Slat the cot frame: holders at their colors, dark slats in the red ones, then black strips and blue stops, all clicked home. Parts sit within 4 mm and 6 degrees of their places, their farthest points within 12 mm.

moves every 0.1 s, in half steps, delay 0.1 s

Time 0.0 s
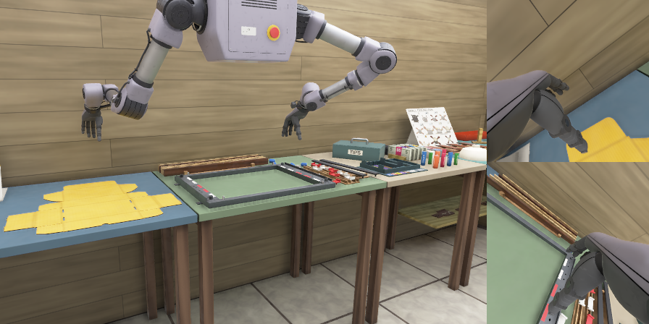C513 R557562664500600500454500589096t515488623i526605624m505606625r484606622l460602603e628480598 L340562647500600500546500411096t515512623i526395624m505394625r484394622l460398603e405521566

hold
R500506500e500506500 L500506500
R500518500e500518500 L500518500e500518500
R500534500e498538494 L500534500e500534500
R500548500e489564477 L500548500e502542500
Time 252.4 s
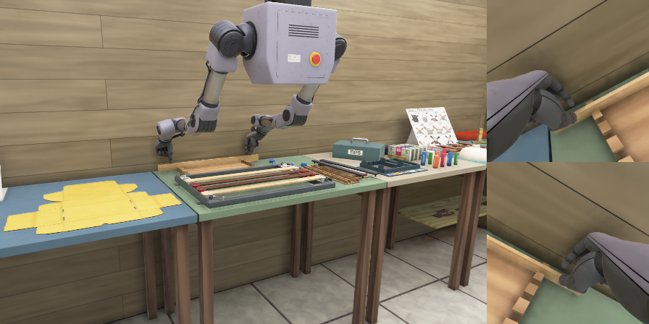C513 R509602757481598499452492588004t515533624i522560625m505544575r489540566l473538560e559539663 L407602702511598516547509412004t515467624i522440625m505456575r489460566l473463560e461540611

R500524500 L500524500
L500510500
R500504500
L500500500
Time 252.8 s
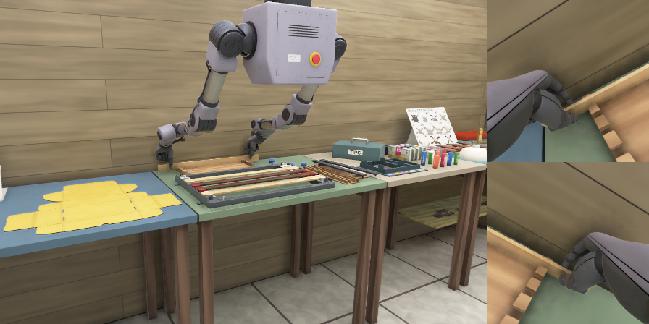C513 R509606757480598499453491588004t515533624i522560625m505544575r489540566l473538560e558538664 L407606702511598516548509413004t515467624i522440625m505456575r489460566l473463560e461539612

hold
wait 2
Rt500504500i500497500 Lt500496500i500502500
Rt500505500i500496500 Lt500495500i500503500
Rt500505500i500495500 Lt500495500i500503500
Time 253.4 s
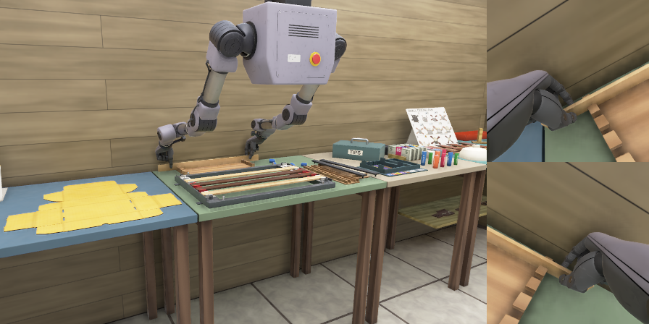C513 R509606757480598499453491588003t515533624i522560626m505544575r489540566l473538560e558538664 L407606702511598516548509413003t515466624i522440625m505456575r489460566l473463560e461539612

Rt500505500i500495500 Lt500495500i500504500
Rt500501500i500499500 Lt500501500i500504500
Rt501512496i499488495m500500498r500500498l500500499 Lt501494498i500505498m500500499r500500499l500500499
Rt502523490i498478489m500500497r500500497l500500497 Lt502482493i499516493m500500497r500500497l500500498
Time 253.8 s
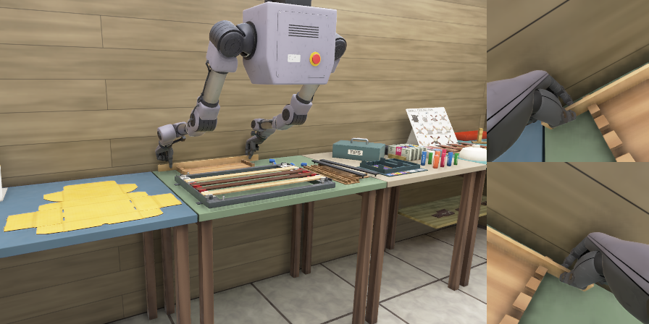C513 R509606757480598499453491588000t515537625i521557626m505544574r489540566l473538560e558538664 L407606702511598516548509413000t515464625i521444626m505456575r489460566l473463560e461539612

Rt504530485i498472483m500500497r500500497 Lt504471486i498524486l500500497
R500494500i498472484m500500497r500500497l500500498 L500494500t504470485i498526485m500500497r500500497
R500484500t504529486i497471484m500500497r500500497l500500498 L500484500i498527485m500500497r500500497l500500497
R500468498500500498500m500500497r500500497l500500498 L500468500t504472486m500500497r500500497
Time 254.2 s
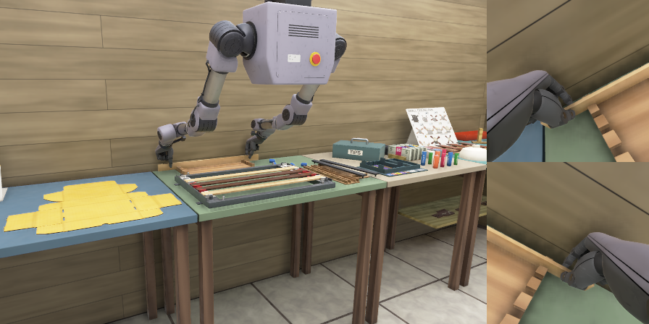C513 R509605756480598499453491588000t515539624i521555625m505544570r489540562l473538557e558539664 L407605702511598516548509413000t515460624i521444625m505456571r489460563l473463557e461539612

R500450498m500500497r500500497l500500498 L502452498m500500497r500500497l500500498
R513448481492500496500 L515450479492502496500m500500497r500499497l500499498
R537464450479500489500t505529486m500500497r500501497l500501498 L537464450481502489500
R556482425469500484500 L554482427469502482500t504472487m500500497r500499498l500499498
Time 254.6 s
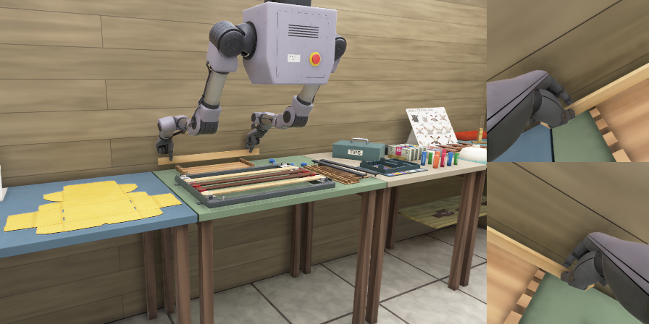C513 R511596754483598496453496588000t514539624i521555625m505544567r489540559l473538554e559541660 L409596699513598512548505412000t515460623i521444625m505456567r488459559l473462554e463541609

R565494413465498482500m500500497l500501498 L562492417465502480500
R565498413463498480500r500501499l500501498 L564496415463502480500m500500497r500499498l500499498
R563500413463500480500 L562502415463502480500
R565500411463500480500m500501499r500501499 L564502415463502480500
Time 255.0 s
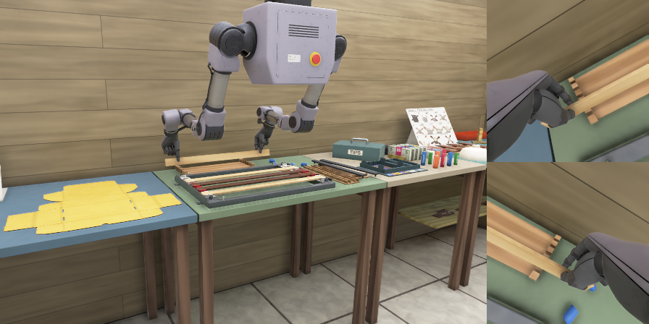C513 R524595735496596472455523586000t515539624i521555625m505544564r488542557l472539552e565546653 L422594680525596489547478414000t514460624i521444625m505456564r488458557l473461552e469546601

R567502409463500480500 L564502415463502478500
R567504411461498480500 L567506413463502478500
R565508413461498482500 L565510413463502480500
R556512425467500484500 L556514427467502482500
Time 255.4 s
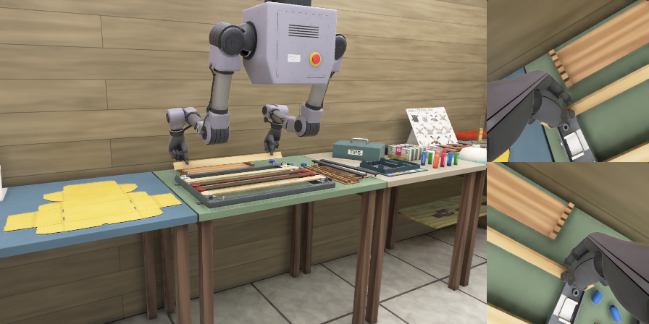C513 R538595715508585448460550577000t515539624i521555625m505545563r488542556l472540551e570549647 L436595661538586465542451424000t514460624i521444625m505456563r488458556l472461551e474549596

R541514442477500487500 L541514446475502485500
R522510469486498493500 L524510469484502491500
R509504488492498498500 L511504489494502496500
hold
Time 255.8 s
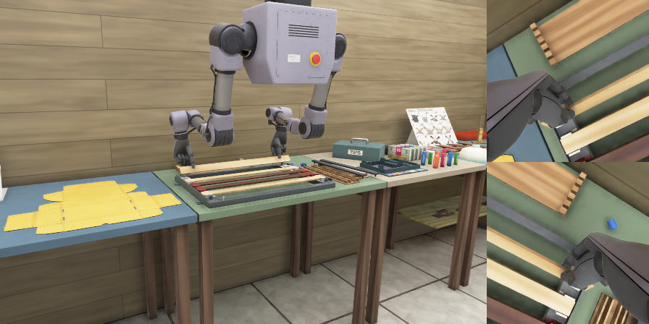C513 R546596705514576437465563569000t515539624i521555625m505545563r488542556l472540551e574550643 L444597651544576453537436432000t514460624i521444625m505456563r488458556l472461551e478550593

hold
hold
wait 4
R498506500 L500504500
R498514498 L500510498
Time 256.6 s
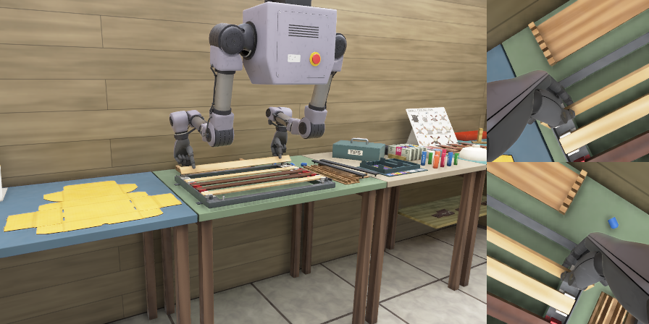C513 R546596704514576436465564568000t515539624i521555625m505545563r488542556l472540551e574550643 L444597651545576453536436432000t514460624i521444625m505456563r488458556l472461551e479550593

R500520498 L500516498
R500522498 L500518498
R500516500 L500516500
R500510500 L500510500
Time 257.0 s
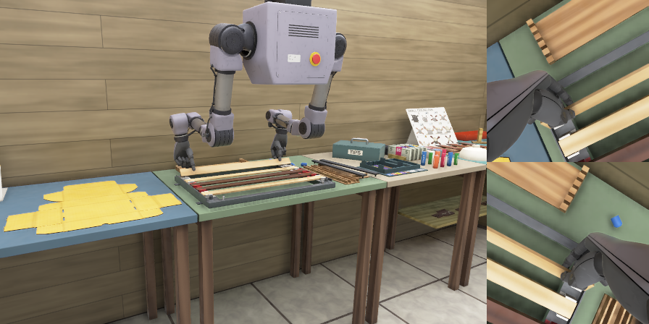C513 R546600704514575436465564568000t515539624i521555625m505545563r488542556l472540551e575550643 L444600651545576452536436432000t514460624i521444625m505456563r488458556l472461551e478550592

R500506500 L502506500
R500502500500498502500
L500500500
hold
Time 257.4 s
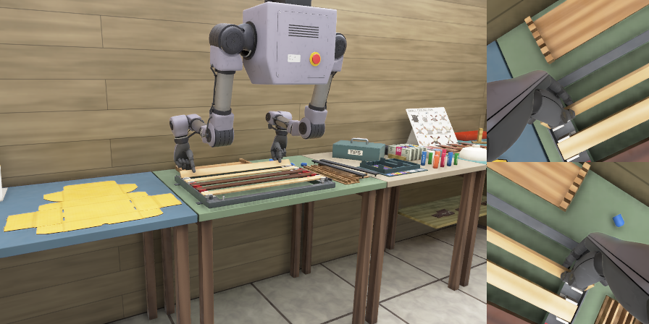C513 R546602704514576436465564568000t514539624i521555625m505545563r488542556l472540551e575550643 L444601651545576452536436432000t514460624i521444625m505456563r488458556l472461551e479550592

R500500500500500500500t504523491i498478489 L500500500500500500500t504478491i498521490m500499500r500499500l500499500
Rt501508498i499492497 Lt501492497i499508497
R500502500t500499500i500501500 L500502502t500501500i500499500m500501500r500501500l500501500
R498504502 L498504504500502500500m500501500r500501500l500501500
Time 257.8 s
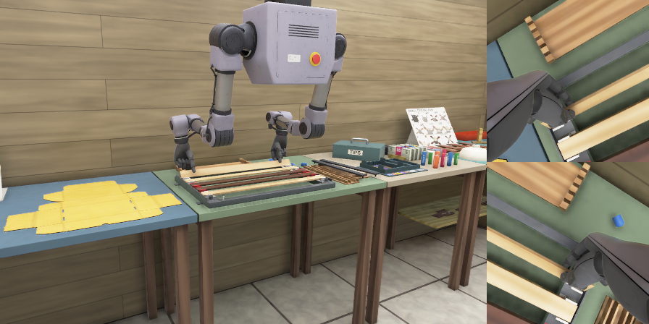C513 R546602704514576436465564568000t514538625i521555625m505545563r488542556l472540551e575551643 L444601651545576453537436432000t514461624i521444625m505455563r488457556l472460551e479550592

R496504504 L498504506
R498506504504500502500t500500499i500501500 L498506504506502500500t500501500i500500499
R500508502510500507500t500498500i500502500 L498508502510502505500t500503500i500498500
R502510498516500509500t501493500i501506500m500499503r500499503l500499502 L500510496516500507500t500509500i500493500m500500503r500501503l500501502
